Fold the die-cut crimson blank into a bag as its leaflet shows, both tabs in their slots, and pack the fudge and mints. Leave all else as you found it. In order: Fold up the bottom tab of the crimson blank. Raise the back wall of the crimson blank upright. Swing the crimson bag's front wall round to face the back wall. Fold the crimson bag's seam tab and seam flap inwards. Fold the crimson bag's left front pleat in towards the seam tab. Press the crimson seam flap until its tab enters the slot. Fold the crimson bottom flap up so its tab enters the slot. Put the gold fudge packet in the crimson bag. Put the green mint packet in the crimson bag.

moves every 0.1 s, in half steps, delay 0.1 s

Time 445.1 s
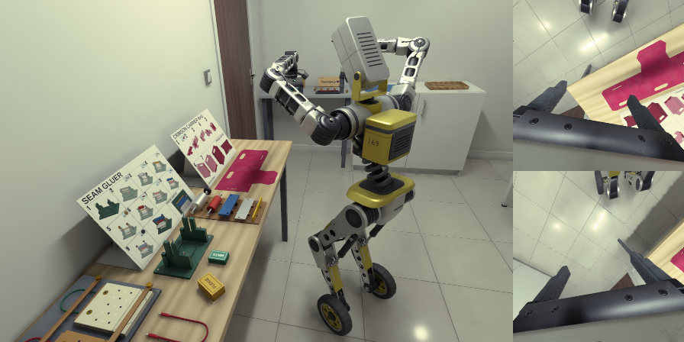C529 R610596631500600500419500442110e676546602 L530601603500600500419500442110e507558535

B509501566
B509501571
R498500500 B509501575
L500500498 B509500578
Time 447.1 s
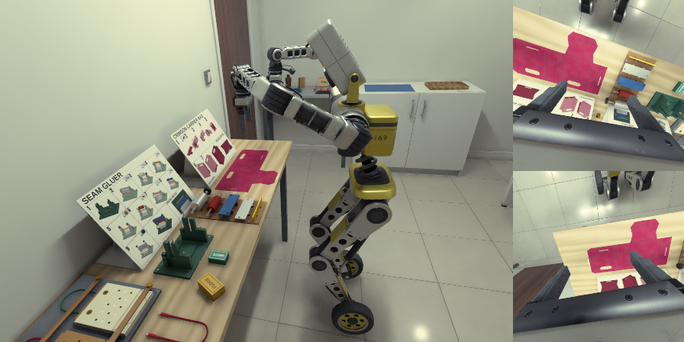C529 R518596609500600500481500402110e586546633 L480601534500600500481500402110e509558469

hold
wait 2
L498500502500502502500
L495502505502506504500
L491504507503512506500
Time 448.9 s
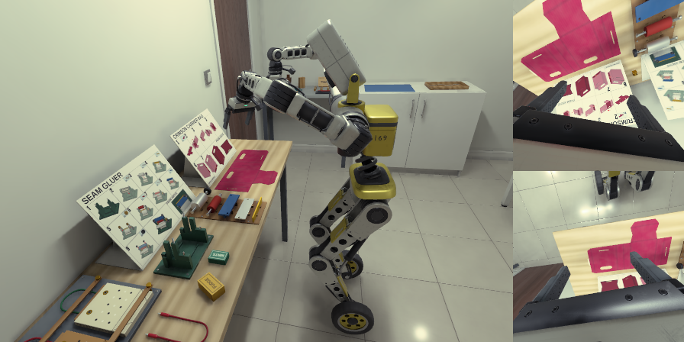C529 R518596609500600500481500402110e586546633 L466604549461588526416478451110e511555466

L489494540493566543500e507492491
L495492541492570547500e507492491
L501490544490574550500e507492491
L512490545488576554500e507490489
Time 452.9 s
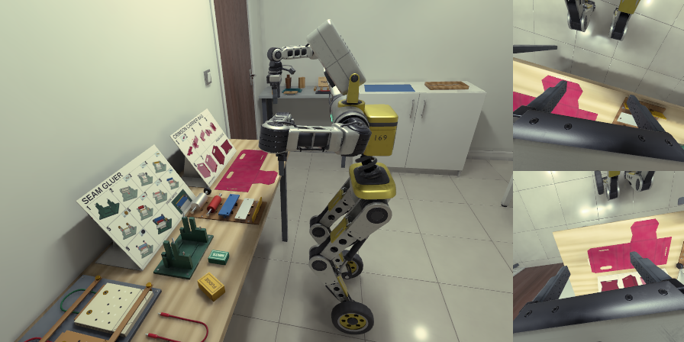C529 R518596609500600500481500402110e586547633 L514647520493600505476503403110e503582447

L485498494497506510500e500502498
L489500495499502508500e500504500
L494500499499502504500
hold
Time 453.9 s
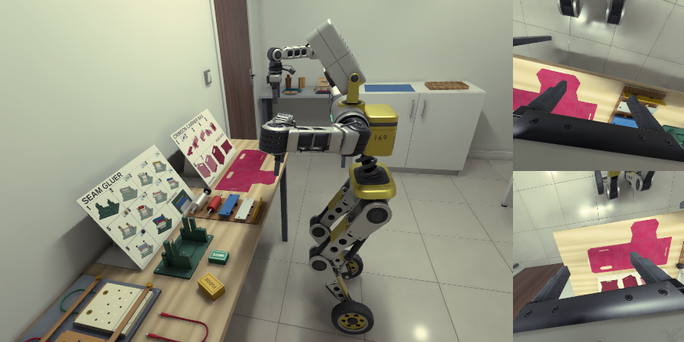C529 R518596609499600500481500402110e586546633 L511647519487599504473500404110e503582447

R491502507499496510500
R487502512497492512500
R484500514498490516500
R480500517498490520500
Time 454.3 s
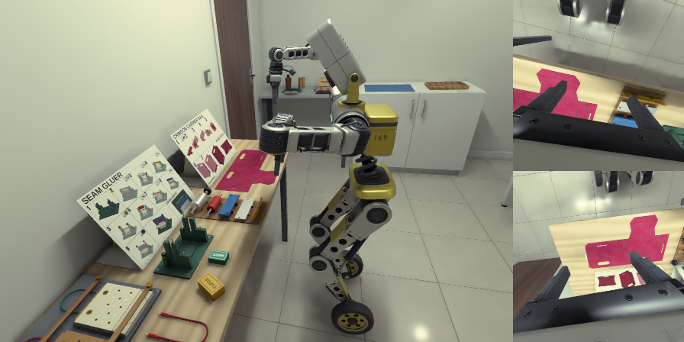C529 R515596612488599498487496401110e589549636 L511647519487599504473500404110e503582447

R476500519499488526500
R472498522500484530500
R469494524500482532500
R464492522502480536500
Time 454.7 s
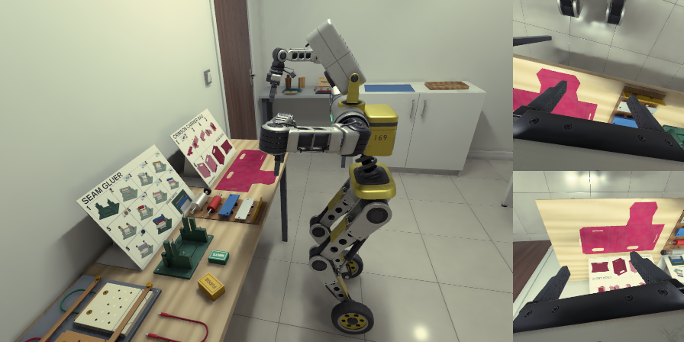C529 R510596616469595495499495400110e594556641 L511647519487599504473500404110e503582447

R462486523505480542500
R462480521506478546500e531550524
R462476519508476547500
R462470517510476551500
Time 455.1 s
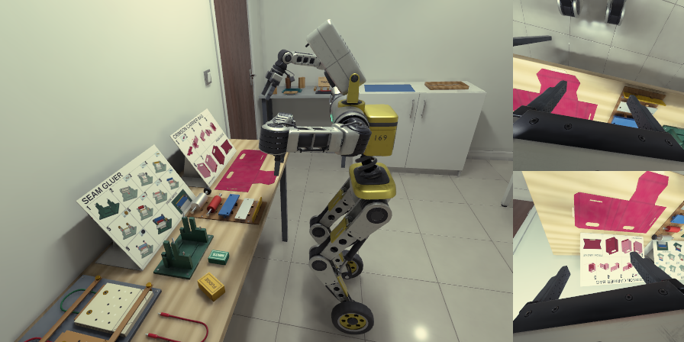C529 R500591621437577491518503402110e600567647 L511647519487599504473500404110e503582447

R462460515513476557500
R465450512515476561500
R472442505520476564500
R478432501522478568500
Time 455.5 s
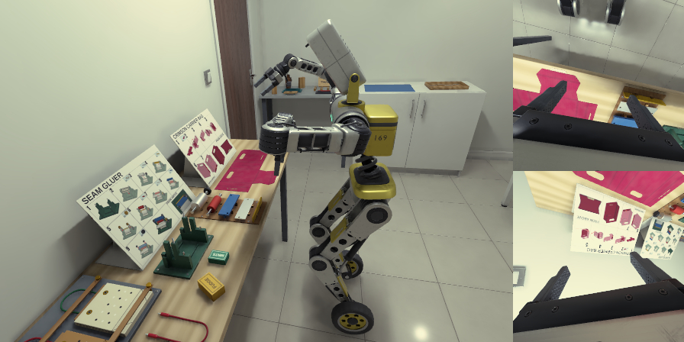C529 R494582623414548486529524407110e604585652 L511647519487599504473500404110e503582447

R488422497525482573500
R498414496530486577500e498600502
R507408495534492580500e485602496
R516404496537498586500e474602489
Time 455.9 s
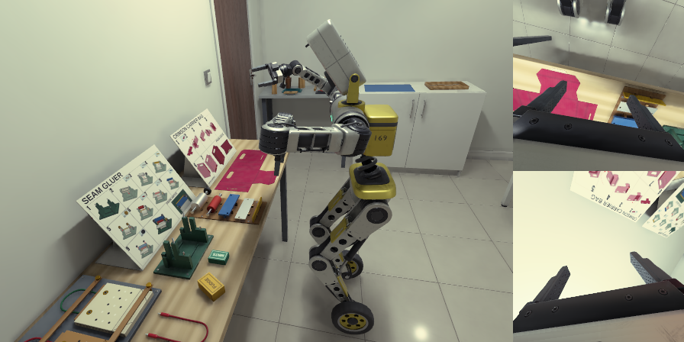C529 R493563622402497481514557419110e603606652 L511647519487599504473500404110e503582447

R518408498543506589500e462598485
R514424496547514587500e449584480
R501446488548518577500e441564481
R489468475548518567500
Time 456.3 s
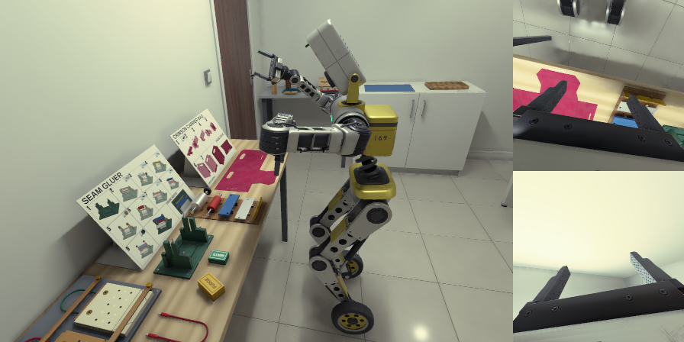C529 R496546621419446478465575444110e593623648 L511647519487599504473500404110e503582447

R482486456549518558500
R482500436549518554500
R483510413551514554500
R489520395555510554500
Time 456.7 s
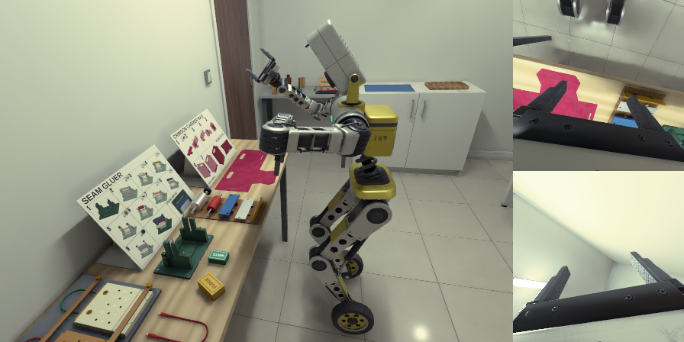C529 R492546604447426459425564483110e579629644 L511647519487599504473500404110e503582447

R495532378557506555500
R504546365559502557500e440490483
R511560356559496557500e440482483
R520576354559492557500e441478483
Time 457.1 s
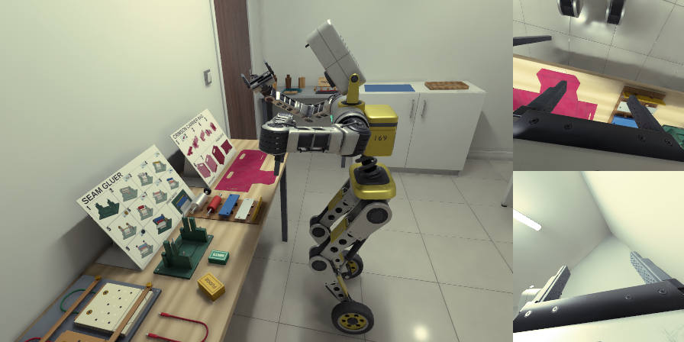C529 R493557574478435428404528504110e565627640 L511647519487599504473500404110e503582447

R527592360561486557500e443476481
R534604369561482557500e445472479
R538616384559476557500e447468478
R543628404557472555500e451466480
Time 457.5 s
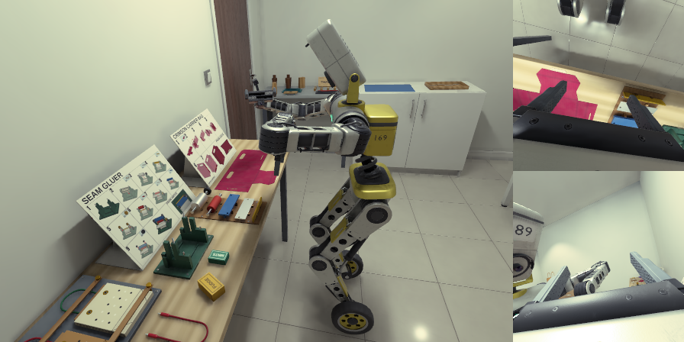C529 R500577549509465407401489495110e553622635 L511647519487599504473500404110e503582447

R541634426557468551500e455464479
R540634449556464548500e457460479
R535632472554462544500e461460479
R530626494551462538500e465462478
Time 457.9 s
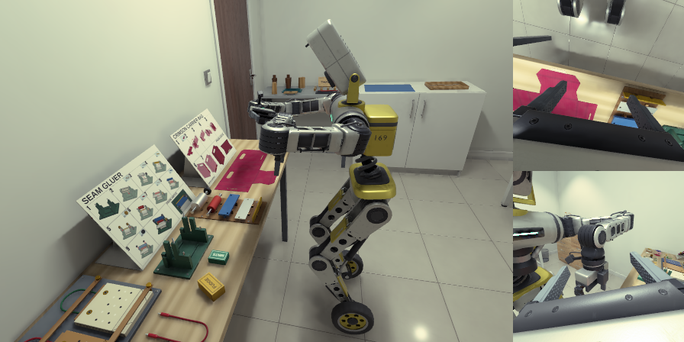C529 R508606537538513408416463460110e543614631 L511647519487599504473500404110e503582447

R524618513551462534500e469460480
R518606530548462528500e474460481
R511592543545464525500e475462481
R506578550543466521500e480466482
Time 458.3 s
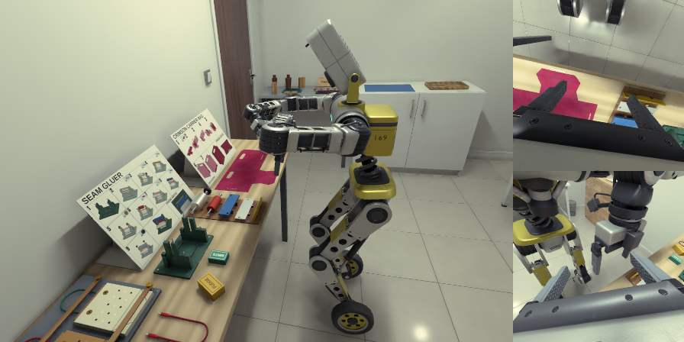C529 R512632544555556437444469423110e537606626 L511647519487599504473500404110e503582447

R503564554540468517500e482468482
R501550556536472512500e486470486
R497540555531476510500e488474487
R496530551527478507500e491476489
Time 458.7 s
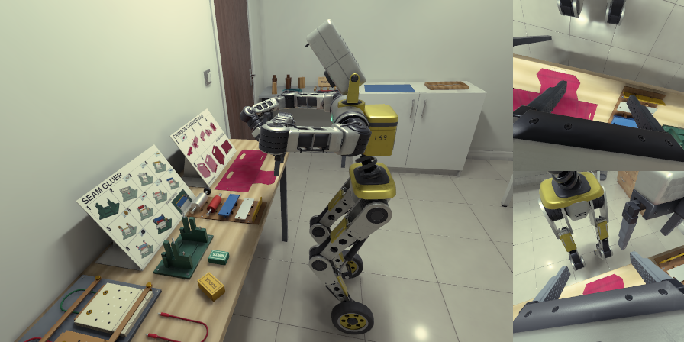C529 R512641555558572463461485409110e534600623 L511647519487599504473500404110e503582447

R495520545525482505500
R496514537521486504500
R497510527514490502500
R498506518510494503500
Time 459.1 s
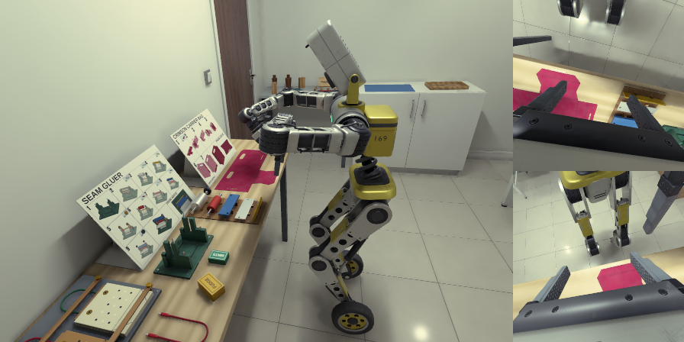C529 R511645564560578482472499404110e533597621 L511647519487599504473500404110e503583447

R497502508
R498500502
hold
hold
R492528471500500500474 L503538508501500506460
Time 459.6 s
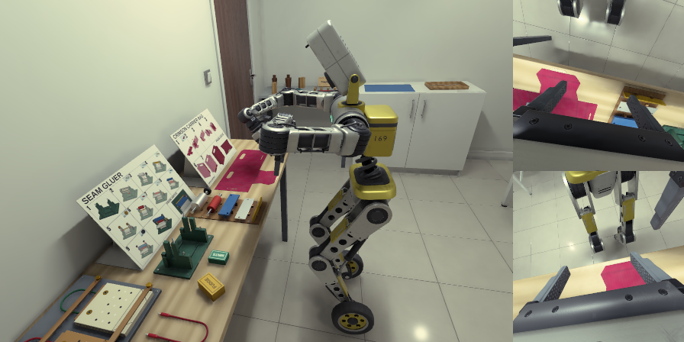C529 R511645564559579483473500404110e533596621 L511647519487599504473500404110e503583447

R487554443500500498460 L506572519503500512460
R486566437500500498464e469530445 L512578535506500519460
R492564449500500500492 L520564550508500529460
R502564469 L526552565511500539460
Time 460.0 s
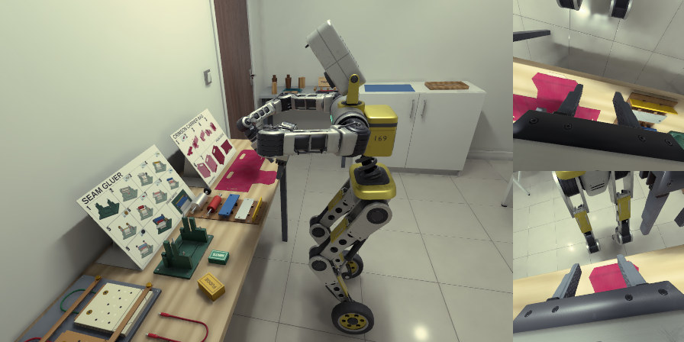C529 R508656554560578484473500404064e527603611 L513660524476597507473500404035e499590459

R508560487 L528544577514500545470
R507546495 L528538581514500547500
R506532497 L527534575513500543500
R502516500 L521524556510500529500
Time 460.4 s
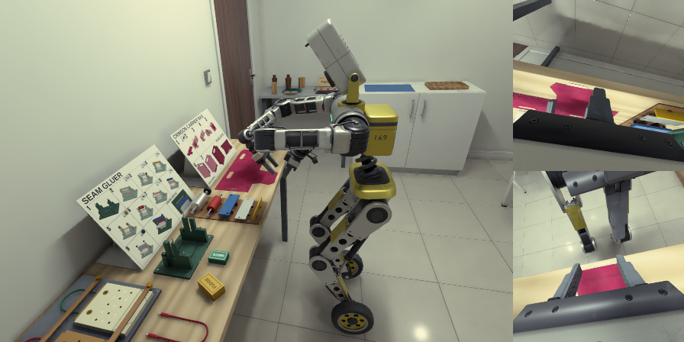C529 R510668550560578483473500404064e527608609 L520671542443581515473499404000e501600490

L512514535506500513500
L506508517503500506500
R500500500
hold
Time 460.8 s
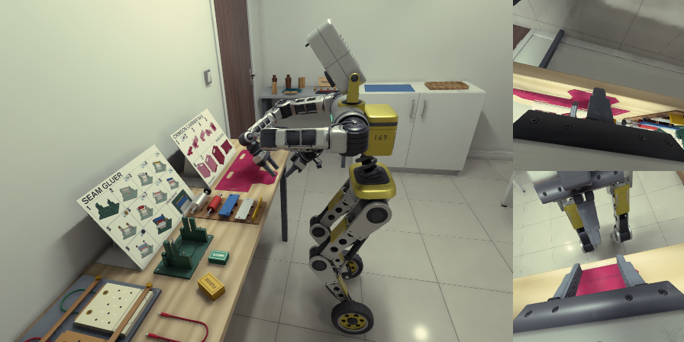C529 R510669550560579483473500404064e527609609 L522673547437576517474500404000e503603497

hold
R500516504
R503530506500498500500
R503532506
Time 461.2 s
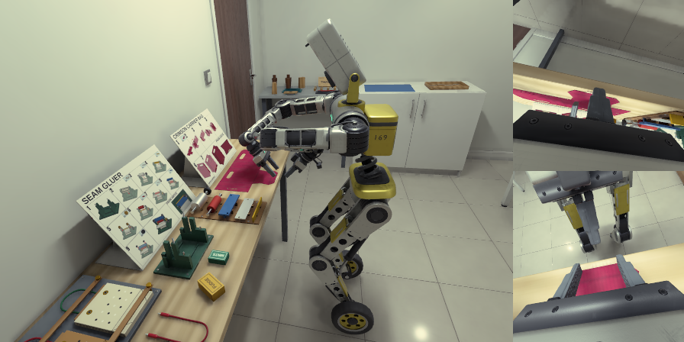C529 R510672551560578484474500404064e527610609 L522673547438576517474500404000e503603497

R500524504
R500520502
R502516500
R510518497
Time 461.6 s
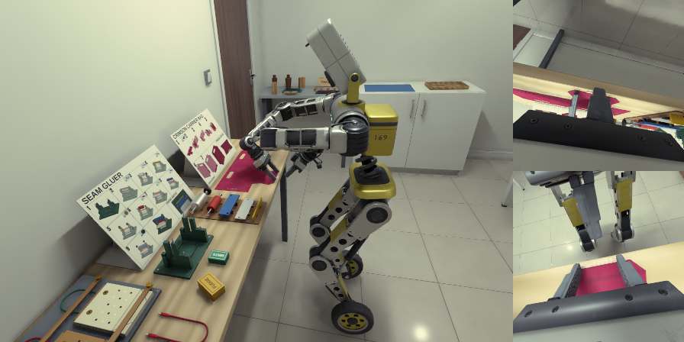C529 R510675552560578484474500403064e527612609 L522673547437576517473500404000e503603497

R521516493
R531516492
R533518492
R524516495
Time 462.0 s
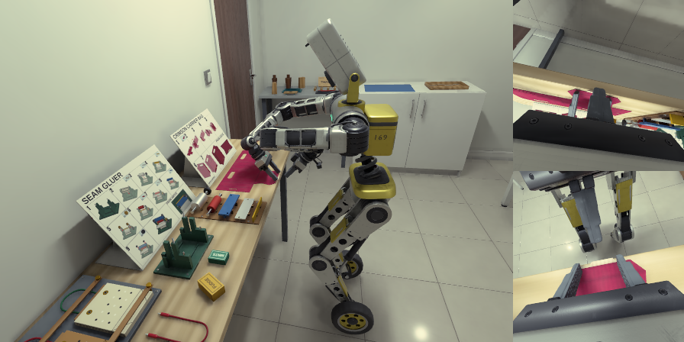C529 R513675551559579484474500403064e528612610 L522673547438576517474500404000e503603497

R516516498
hold
hold
L493516505
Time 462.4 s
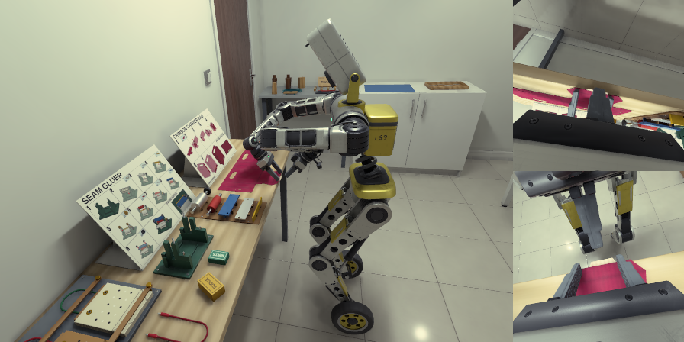C529 R514675550559579484474500403064e528612611 L521673547438576517474500404000e503603497

L485532508
L479538509
L475530509
L483512506
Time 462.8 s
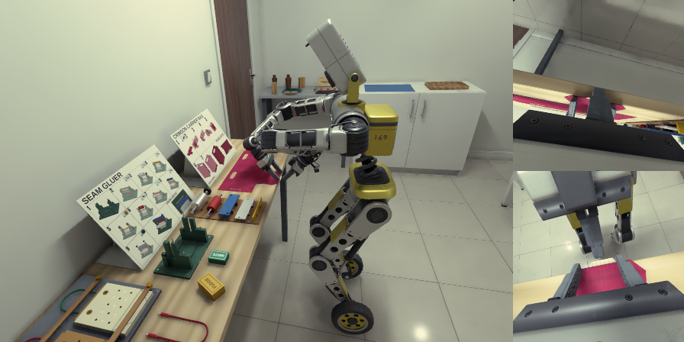C529 R514675550559579484474500403064e528612611 L517680549437576517474500404000e504606497

L494494501
L500484500
L498482500
L492484503500498500500
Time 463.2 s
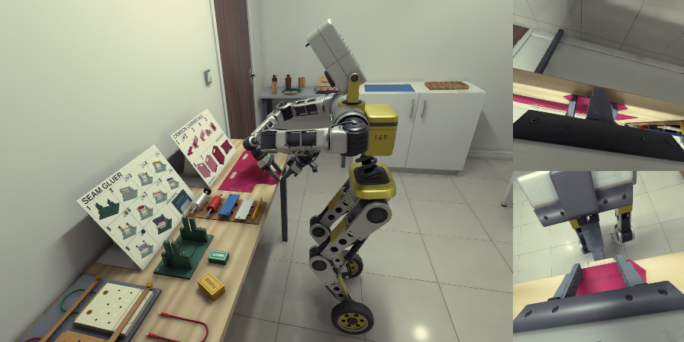C529 R514675550559579484474500403064e528612611 L517678549438576517473500404000e503604496

L486486504
L482488504
L482490504
L486492504
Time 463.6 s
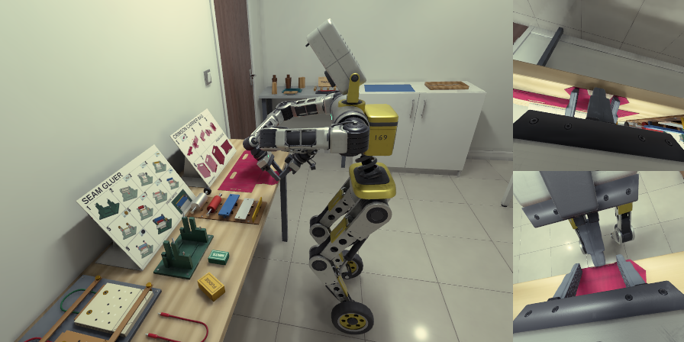C529 R514675550559579484474500403064e528612611 L514675550438577517474500403000e502602495

L486490504
L484492504
L484498504
L488506503
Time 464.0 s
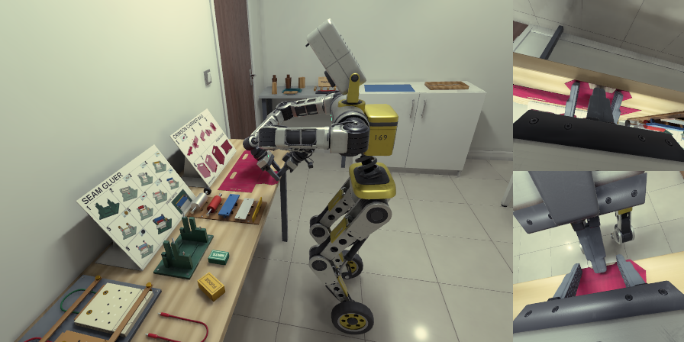C529 R514675550559579484474500403064e528612611 L511674551438576517474500403000e502600493

L494510503
L498508500
hold
hold
R500500502506508501500 L502496500
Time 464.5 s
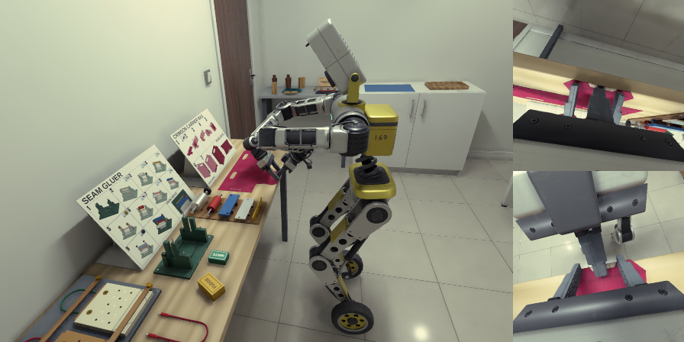C529 R514675550559579484474500403064e528612611 L511675551437576517474500403000e502601493

R487484508515518504492e497474506 L508488497
R460470515529538510500 L519480494
R440466519540554515493 L531480490
R432474522543562519500 L539492491500502500500
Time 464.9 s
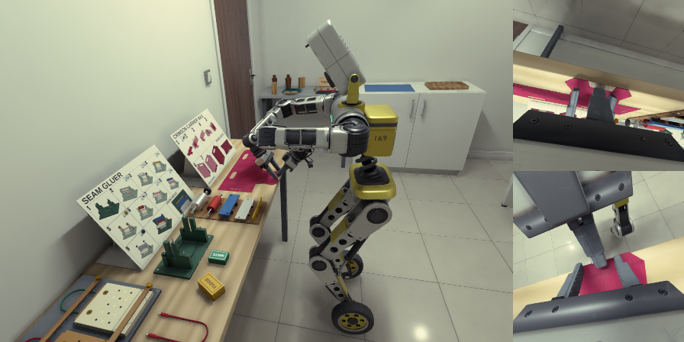C529 R509671552552584485455512412050e528604612 L513672550438576517474500403000e502600494

R430486525541566521493 L539508489
R430492525537568524500 L533524490
R430498525535570524494 L521534493
R428504525529572525500 L506540499
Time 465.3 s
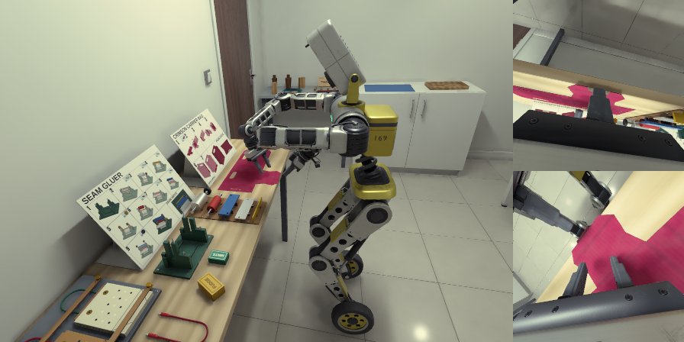C529 R494668557531595491416523450037e527597611 L521674548438576517473500404000e504604498

R428508525525572525493 L490540503
R427516525519572526500e494482487 L484530504
R425522525516570528500e494490487 L482518504
R438526520511552521500
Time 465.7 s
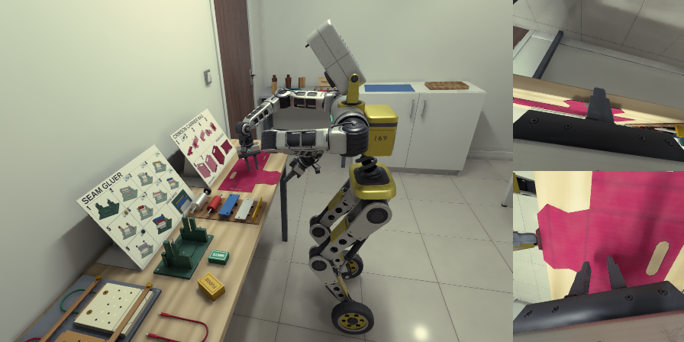C529 R476671564506600498401506511030e526594608 L519682548438576517473500404000e504606498

R459532513505532511500 L496502500
R481530506503514506500
R494522503
R500514500500500502500
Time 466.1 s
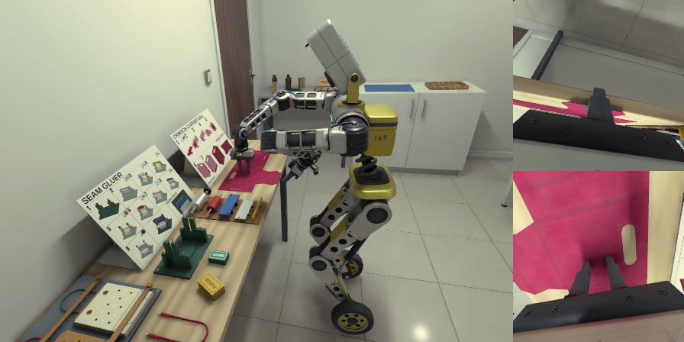C529 R470676565501600500403501526030e525597606 L518682549438576517473500404000e504606497

R502512500
R508512499
R514512498
R520512498500502498500
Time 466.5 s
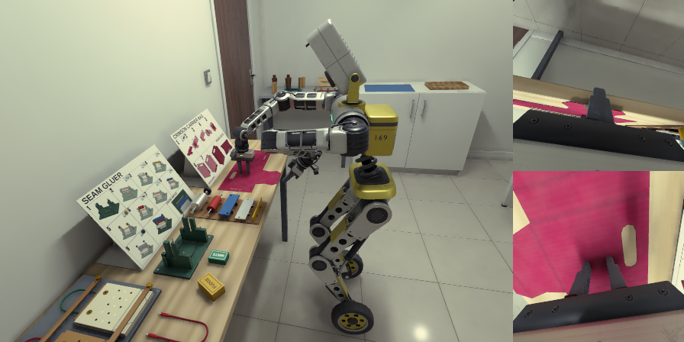C529 R471676565499600500403499526029e525597607 L518682548438576517473500404000e504606497

R522512497
hold
R508512499
hold
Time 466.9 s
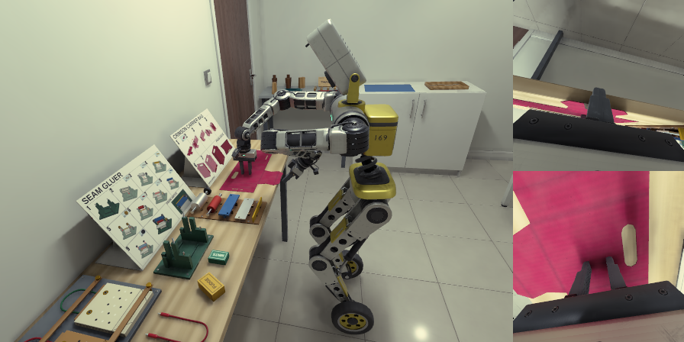C529 R473676565499600500404499527029e525596608 L518682549438576517473500404000e504606497

hold
L490486501
L482470500
L484456500
L486450502
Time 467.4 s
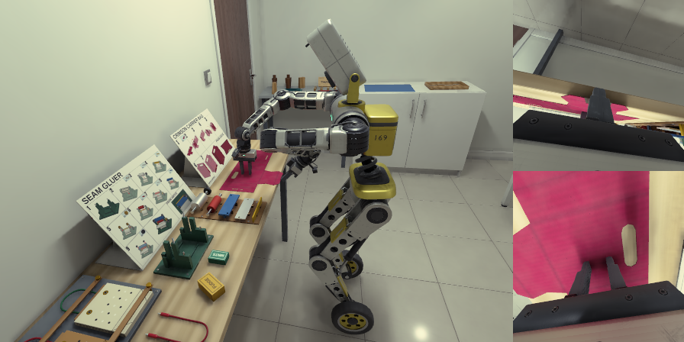C529 R473676565499600500404499527029e525596608 L516676549438577517473500404000e503602495

L482448504e492470481
L479450507
L475454507
L471456508
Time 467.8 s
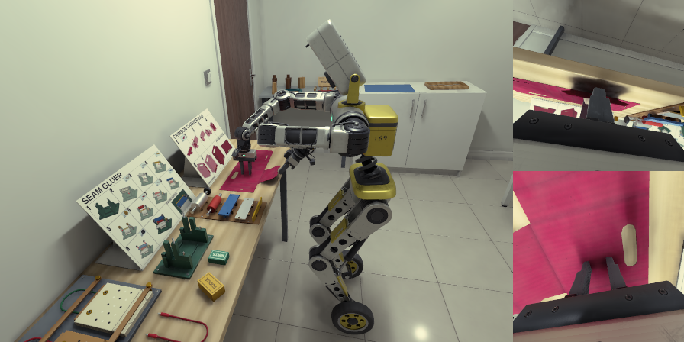C529 R473676565499600500404499527029e525596608 L512665550438577517473500404000e501595491

L465460510
L459466511
L455472512
L453476514
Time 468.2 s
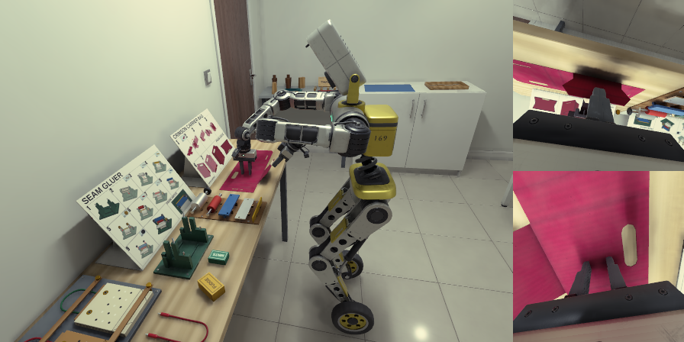C529 R473676565499600500404499527029e525596608 L505658551438577517473500404000e500589487

L451482514
L449490514
L457496511
L471498508
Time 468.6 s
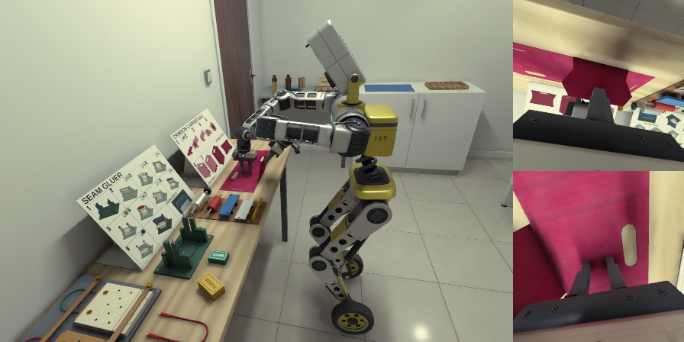C529 R473676565499600500404499527029e525596608 L494655554438577517474500404000e500587484

L490496503
L508490499
L521480493
R508508499 L525472493502500500500
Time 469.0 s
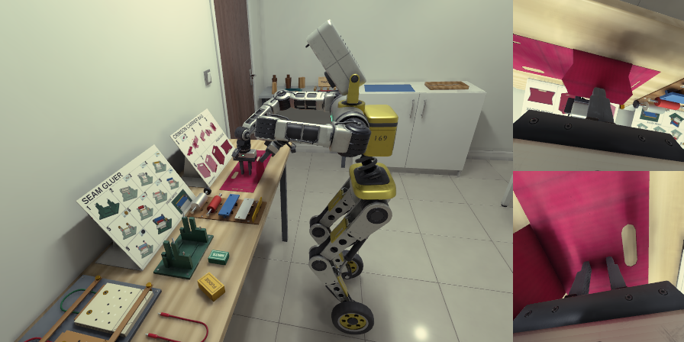C529 R473676565499600500404499527029e525596608 L494652554438576517473500404000e500586483

R506492499 L515476490511496493500
R504468500 L503488488522494481500
R490434501503500506500 L494504485537490469500
R482416502503500512497 L492516485547486458500
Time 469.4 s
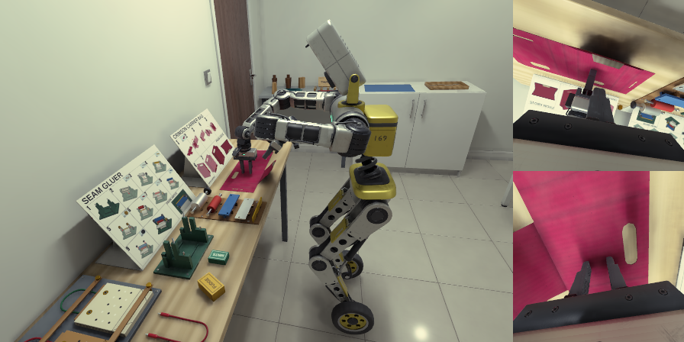C529 R473672565500600500404500527030e526592609 L496649552445580525477514404000e499587472

R466412502507498521500 L490526483550484452500
R450420506510498531500 L490532483550484450500
R448444506508500533500 L494540483546484448500
R454468506508500529500e503472496 L496546484540486451500
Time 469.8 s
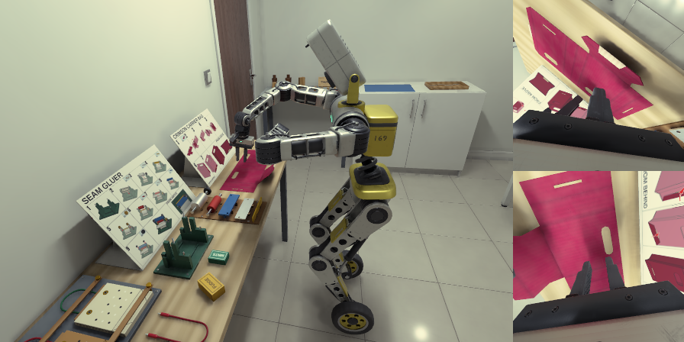C529 R465654566481598506405480526027e528583610 L494655549470581550501552415000e501601448

R472486505504500518500 L501542490528490466500
L507534493514494484500
R500502502 L518528496505498493500
L527526493
